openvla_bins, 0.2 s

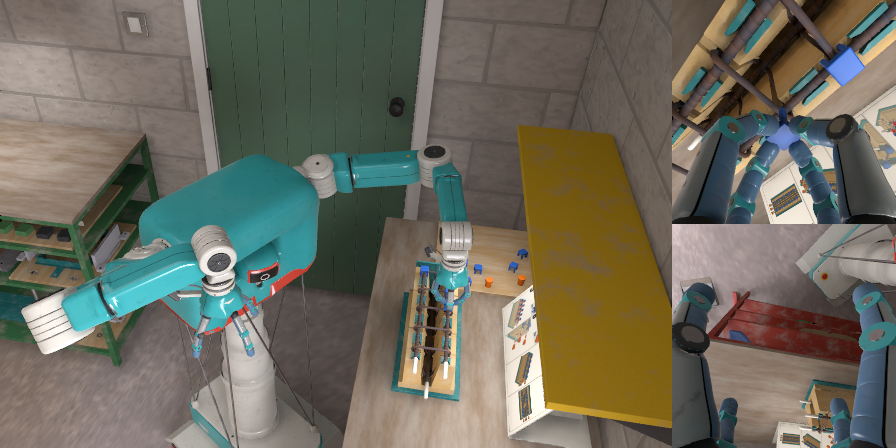R -217 212 1204, -1 78 63, 68 -45 57, 126, tips 0 -73 123, 72 0 123, 0 72 123, -72 0 123. L 290 195 1549, 5 79 62, 19 -61 77, 17, tips 0 15 122, 15 0 123, 0 -15 123, -15 0 122. Base. Camera 1287, 1 -78 -62

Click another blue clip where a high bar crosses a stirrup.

128 128 128 128 128 128 255 128 128 128 128 128 128 128 128 128 128 128 128 127 133 133 126 131 124 4 128 128 128 128 128 128 128 128 128 128 128 128 128 128 128
